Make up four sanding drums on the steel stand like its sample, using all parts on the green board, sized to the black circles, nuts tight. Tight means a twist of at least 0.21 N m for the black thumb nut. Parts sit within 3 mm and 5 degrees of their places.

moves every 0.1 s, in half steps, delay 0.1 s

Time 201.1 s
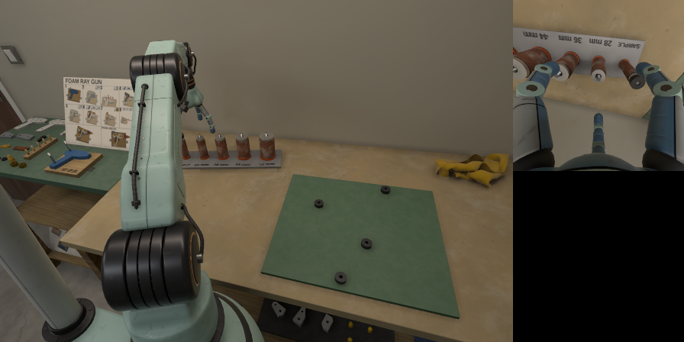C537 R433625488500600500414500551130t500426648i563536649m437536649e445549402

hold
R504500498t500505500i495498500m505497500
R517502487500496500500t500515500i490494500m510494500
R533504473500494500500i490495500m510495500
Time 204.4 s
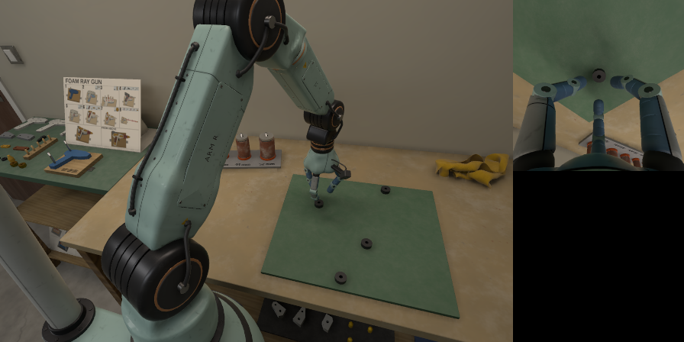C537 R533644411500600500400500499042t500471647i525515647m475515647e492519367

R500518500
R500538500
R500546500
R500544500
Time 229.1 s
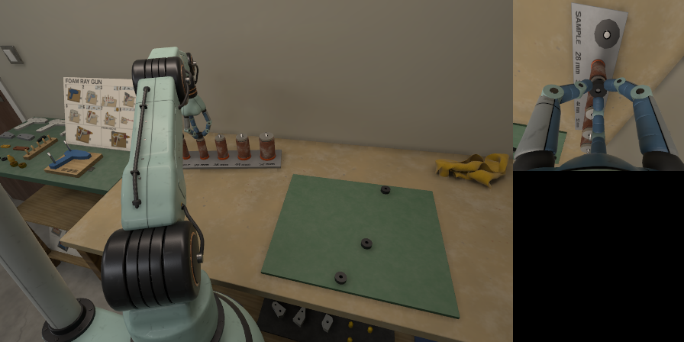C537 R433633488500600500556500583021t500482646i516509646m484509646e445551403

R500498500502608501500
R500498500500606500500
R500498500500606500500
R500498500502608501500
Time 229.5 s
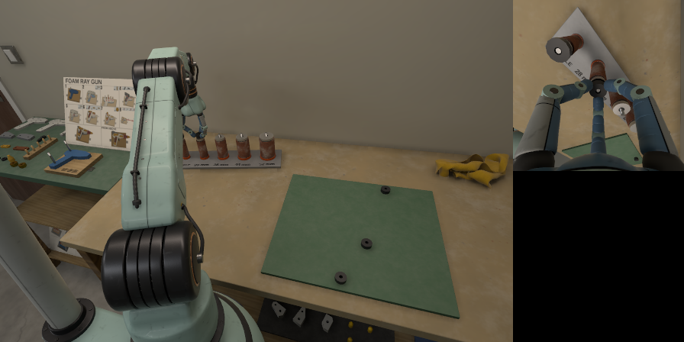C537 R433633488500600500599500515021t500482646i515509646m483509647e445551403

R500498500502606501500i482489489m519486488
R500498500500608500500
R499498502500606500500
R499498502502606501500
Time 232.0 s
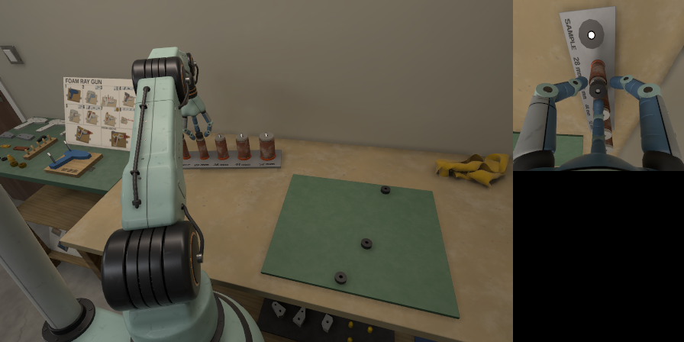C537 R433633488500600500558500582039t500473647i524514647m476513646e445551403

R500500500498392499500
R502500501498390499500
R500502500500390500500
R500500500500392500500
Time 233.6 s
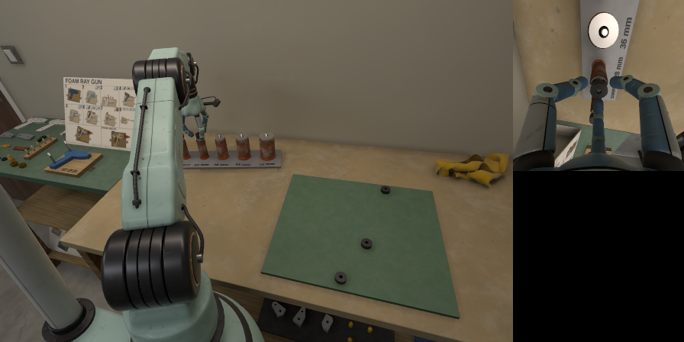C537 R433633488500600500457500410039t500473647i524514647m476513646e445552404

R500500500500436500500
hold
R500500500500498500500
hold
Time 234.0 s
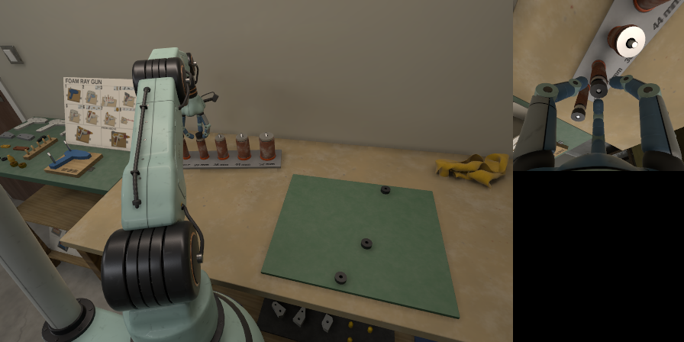C537 R433633488500600500494500400039t500473647i524514647m476513646e445552403

R500500500t500506500i496497500m504498500
hold
R500500500500502500500t500506500i496497500m504498500
R500500500500504500500t500506500i496498500m504498500
R500500500500506500500t500506500i496498500m504498500
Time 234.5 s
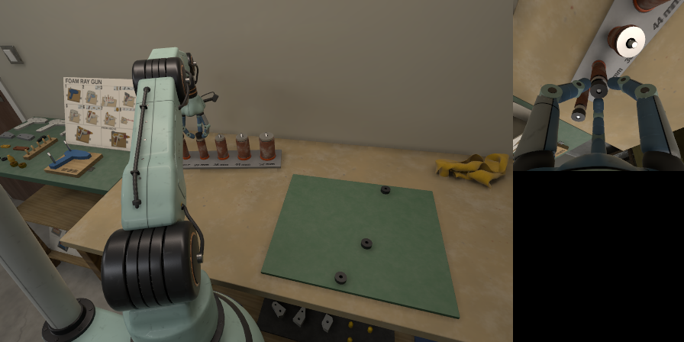C537 R433633488500600500494500400030t500479647i521512647m480512646e445552403

R500500500500508500500t500501500i496498500m504498500
R500500500500512500500t500500499i495498500m504498500
R501500498500522500500t500506497i495498498m504497498
R500500500500536500500t500513495i488494494m511493494
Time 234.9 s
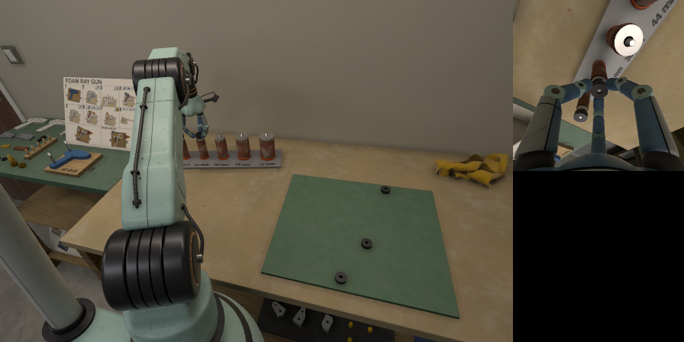C537 R433633488500600500487500401024t500480647i518510647m483510647e445552403

R500502500500564500500t500518492i481490489m518489489
R498500499500592500500t500518492i480490488m520487488
R498500499502606501500m519487488
R498500499502606501500
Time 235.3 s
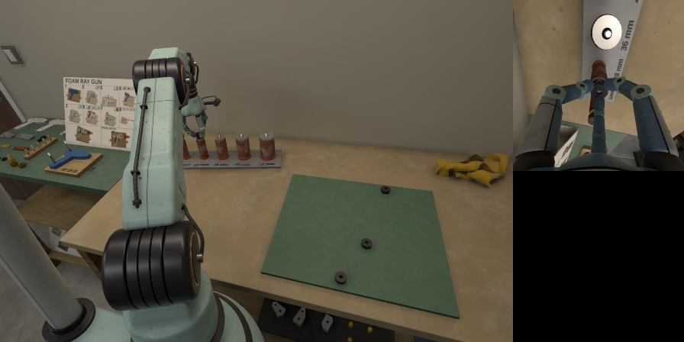C537 R433633488500600500443500418020t500483646i517508646m484511646e445552403

R498500499500606500500i480492489m518486488
R497500501500608500500
R497498501502606501500
R497498501501606503500
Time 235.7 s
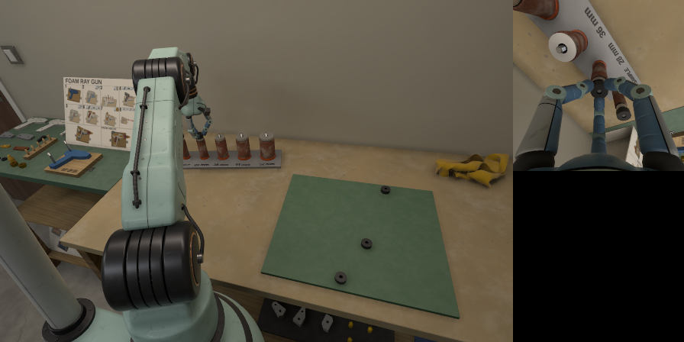C537 R433633487501600500401501485020t500483647i517508646m484511646e445551403

R498500503501606503500
R498498503502606501500
R498498503502606501500i479493489m517486489
R498500503502606501500
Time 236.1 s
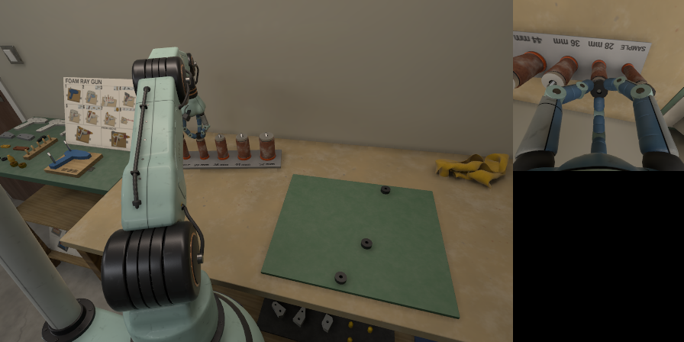C537 R433633487500600500421500561020t500483647i517508646m484510646e445551403

R500498504502606501500
R500498504502606501500
R500498504502608501500
R502498504502608501500
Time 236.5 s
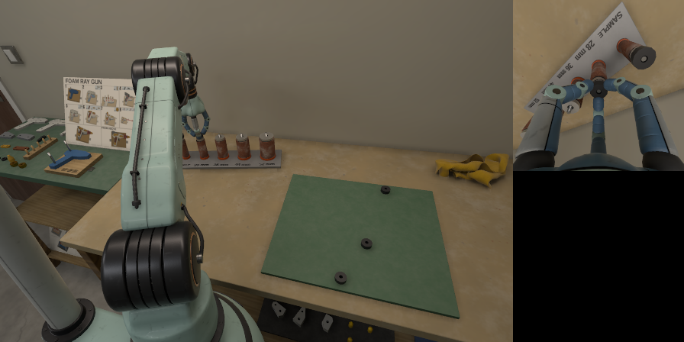C537 R433633487500600500489500599020t500483647i516508646m483510646e445551403

R502498504502606501500
R502498504502608501500
R503498502502606501500i480493489m519486488
R503498502500608500500
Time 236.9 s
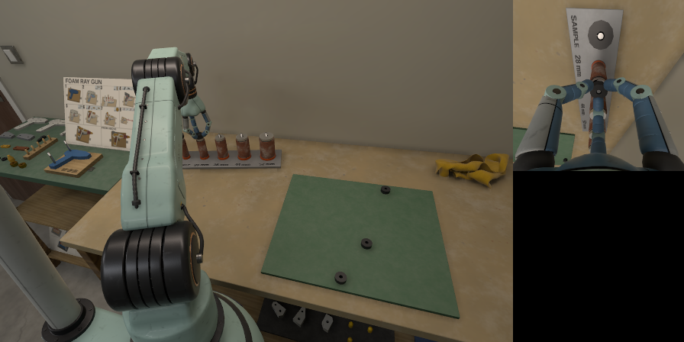C537 R433633487500600500565500576020t500483647i516508646m483509646e445551403

R503498502500608500500
R503498502501606498500
R503498499503606499500
R503498499503606499500
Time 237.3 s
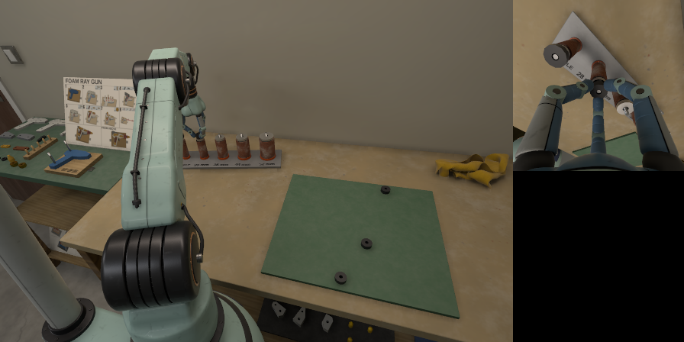C537 R433633488500600499600500505020t500483647i516509646m483509646e445552404

R503498499500606500500
R503498499500606500500
R501498498500606500500
R501498498500600500500
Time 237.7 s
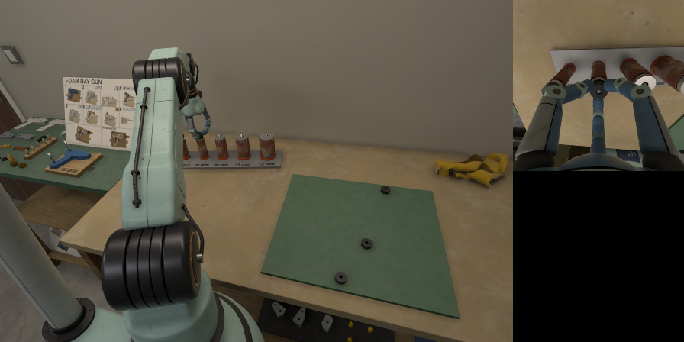C537 R433633488500600500573500431020t500483647i516509646m483509646e445552403

R501498498500562500500
R501498498500522500500
hold
hold
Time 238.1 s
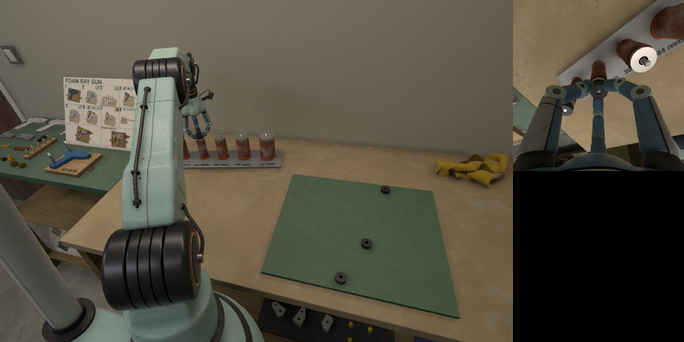C537 R433633488500600500532500405020t500483647i516509646m483509646e445552403

R498498499501496498500t500513494i485495492m515489491
R498500499501494498500t500504498i495498498m505496498
R499500497500490500500t500499500i501500500m499500500
R499500497500478500500t500497500i503501500m498502500
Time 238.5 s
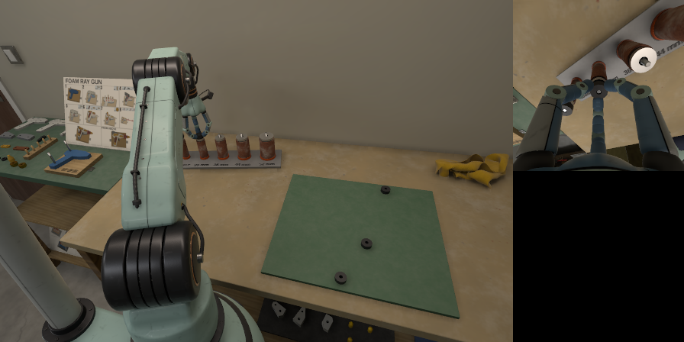C537 R433633488500600500534500406021t500483647i516509646m482509646e445551403

R500500500498444499500t500496500i504502500m496503500
R500500500498412499500t500491499i508505500m493505500
R500500500500398500500t500491499i505503500m495504500
R500500500500396500500t500495499m498502500
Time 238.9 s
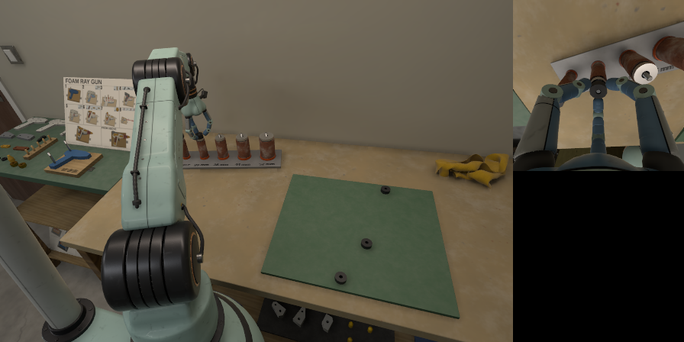C537 R433633488500600500569500427031t500477647i520511646m478512647e445552403

R500500500498394499500
R500500500498394499500t500501500
R500500500500394500500
R500500500500394500500
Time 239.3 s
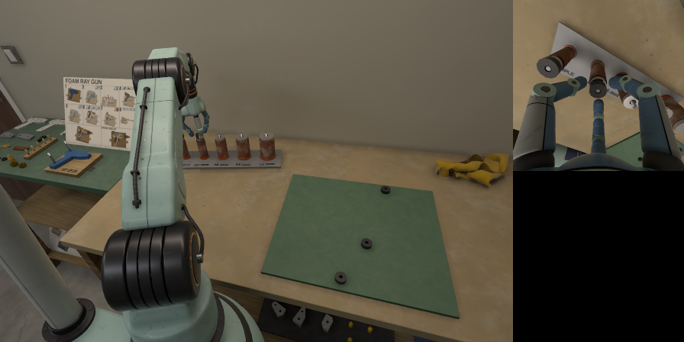C537 R433633488500600500600500498039t500472646i523513646m476514647e445552403

R500500500500394500500t500501500
R500500500498394499500
R500500500498394499500
R500500500500394500500
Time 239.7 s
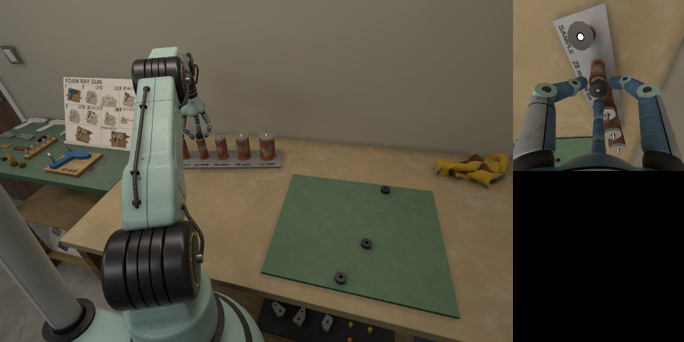C537 R433633488500600500571500571038t500473646i523513646m476514647e445551403

R500500500500394500500
R500500500498392499500
R500500500498394499500
R500500500500396500500
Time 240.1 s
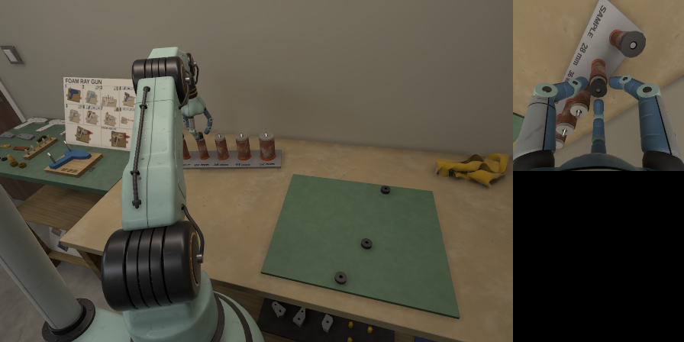C537 R433633488500600500497500600038t500473646i523513646m476514647e445552403

R500500500500394500500
R500500500498396499500
R500500500498394499500
R500500500500394500500
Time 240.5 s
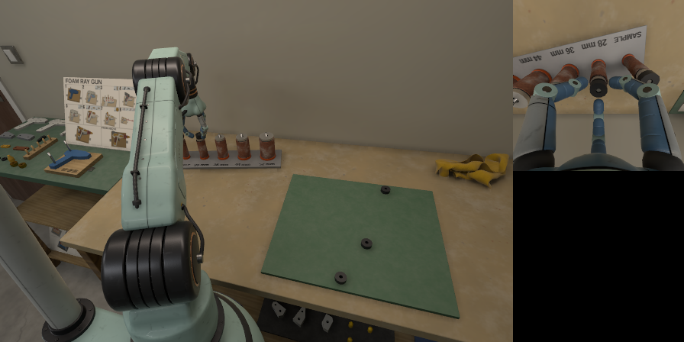C537 R433633488500600500426500567038t500473646i523513646m476514647e445552403

R500500500500394500500
R500500500500394500500
R500500500501396498500
R500500500501394498500
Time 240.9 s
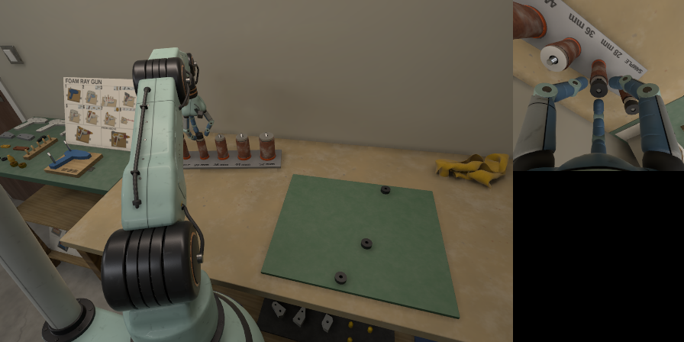C537 R433633488499600500400499493038t500473646i523513646m476514647e445552403

R500500500498396499500
R500500500498402499500
R500500500500438500500
R500500500500478500500
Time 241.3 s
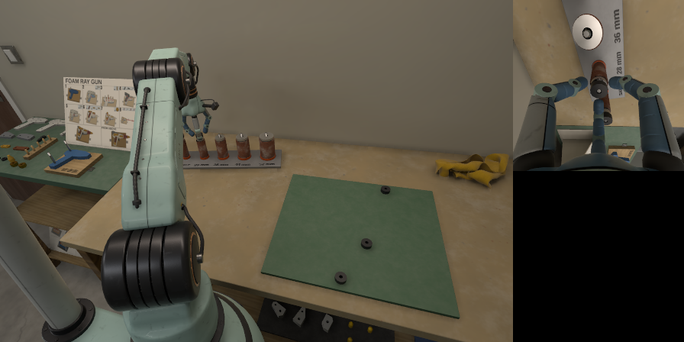C537 R433633488500600500434500425038t500473646i523513646m476514647e445552404

R500500500
hold
Rt500504500i496498500m504497500
hold
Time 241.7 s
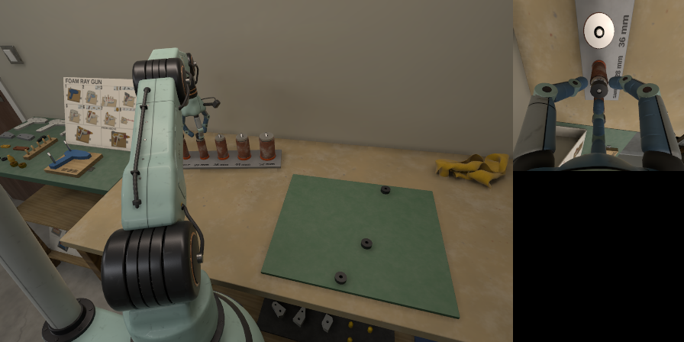C537 R433633488500600500441500419038t500473646i523513646m476514647e445552404

R500500500500502500500t500504500m504497500
Rt500504500i496498500m505497500
R500500500500502500500t500504500i496498500m505498500
R500500500500504500500t500504500m505498500
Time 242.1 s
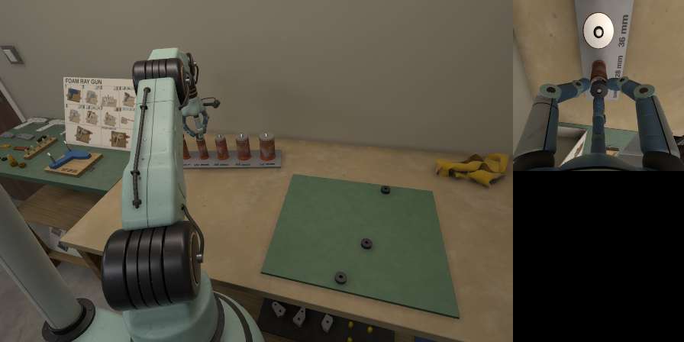C537 R433633488500600500441500420027t500479646i519511646m481511647e445552404

R500500500500506500500t500504501i501500500m501500500
R500500500500508500500t500499500i499499499m502499499
R500500500500514500500t500508496i488493494m513492493
R500500500500526500500t500516491i476487487m523486486
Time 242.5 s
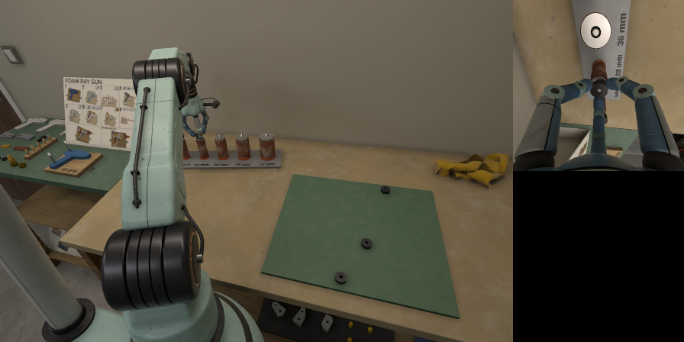C537 R433633488500600500436500423025t500481647i519510647m482511647e445552404

R500500500502540501500t500517492i477488487m523486486
R502500501502568501500t500515493i479490489m520487488
R502498501500592500500t500516492i478489488m521486487
R500498500500602500500t500517491i476488486m522485485
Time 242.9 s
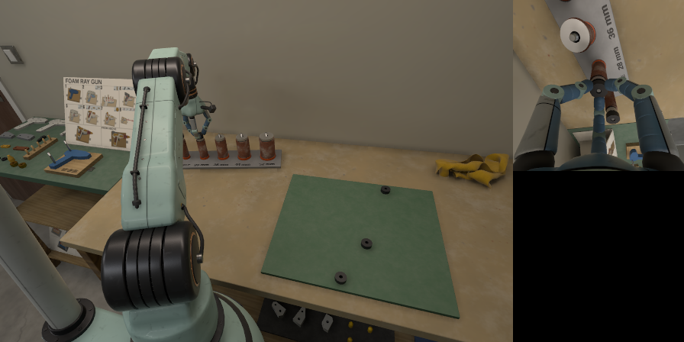C537 R433633488500600500411500455021t500482646i517509646m485510646e445552403

R500500500500604500500t500519489i474486483m525483482
R500498500500604500500t500521488i472485481m526482480
R500498500502606501500
R500498500502606501500
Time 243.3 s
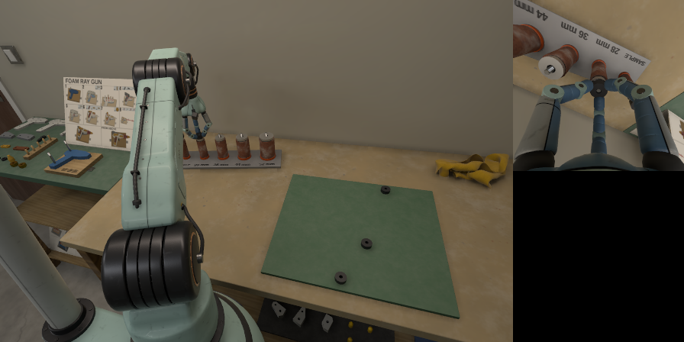C537 R433633488500600500405500532020t500482646i517509646m485510646e445552404

R500498500500606500500m526482481
R500498500500606500500
R500498500502604501500
R500498500502604501500
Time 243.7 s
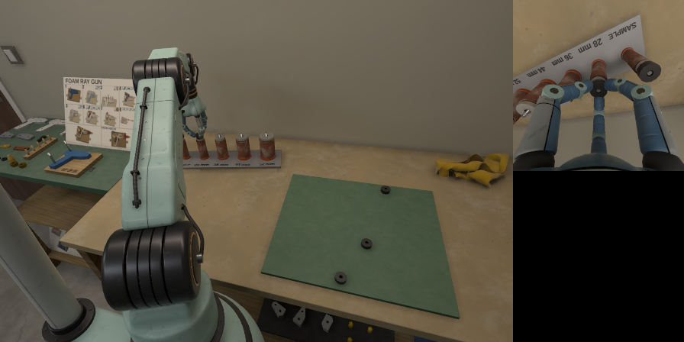C537 R433633487500600500458500591020t500482646i516509646m485510646e445552403

R500498500502606501500
R499498502500606500500
R499498502500604500500i472487482m525481481
R499498502502604501500
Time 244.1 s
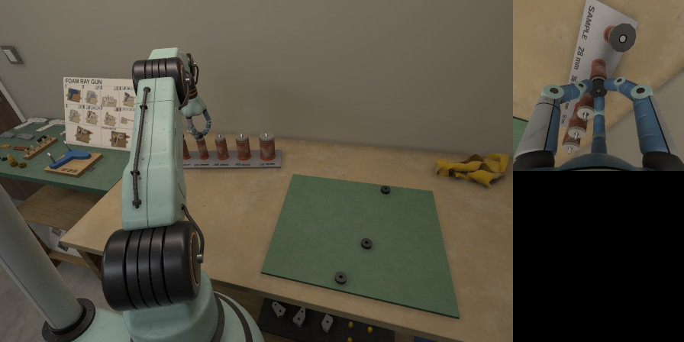C537 R433633487500600500536500593020t500482646i517508646m486510646e445552403

R499498502502604501500
R499498502502598501500m524479481
R498498503502588501500
R498498503500576500500i469492482m522477482
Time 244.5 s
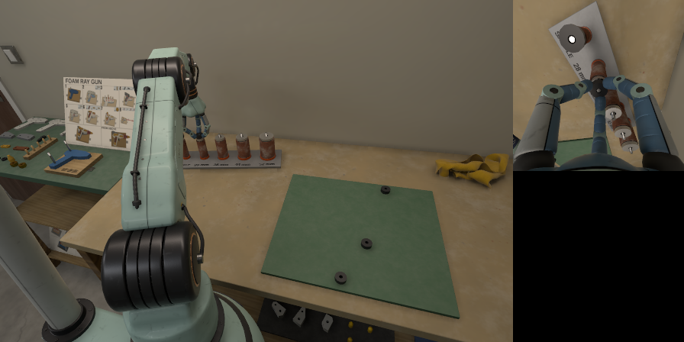C537 R433633487500600500590500544020t500482646i519505646m487511646e445551403

R500498504500568500500
R501498503500560500500i469497483m522476481
R502498501503554499500i470500484m522474480
R502498501503548499500i469503484m520471480
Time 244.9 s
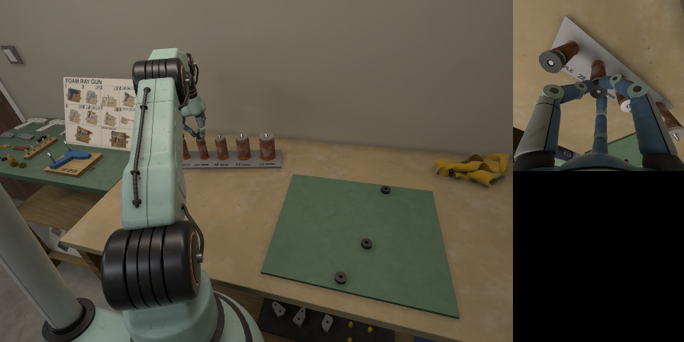C537 R433633488500600499600500497019t500483645i517499645m488514646e445552404

R503498499500544500500t501521488i469505484m519469480
R503498499500538500500t501521488i469506484m518467479
R503498499502532501500t501521488i469507484m517466479
R503498499502526501500t501521488i468508485m517465479
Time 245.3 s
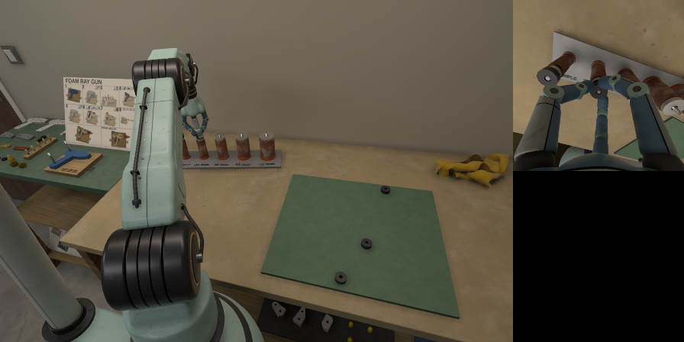C537 R433633488500600500595500468019t500483645i517499644m489515646e445552404

R503498499500520500500t501521488i468510485m516464479
R503498499500512500500t501521489
Rt501521489
Rt501521489
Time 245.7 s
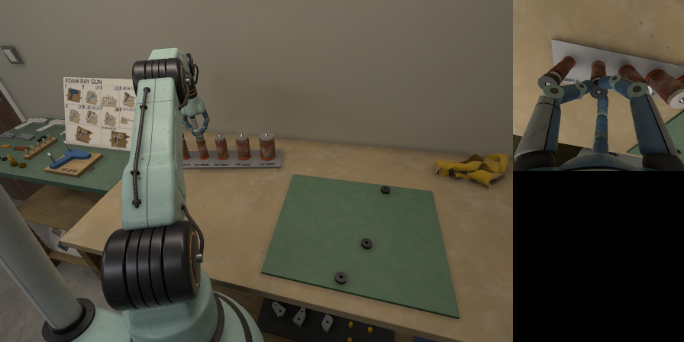C537 R433633488500600500590500457019t500483645i517499644m488515646e445552404

Rt501521488
Rt501516491i474507489m515472484
R501498498500496500500t500506497i492501497m506492496
R501498498500490500500t500499500i501501500m499500500
R503496499500488500500t500497500i503502500m497501500
R503492499500490500500t500495500i503503500m495501500
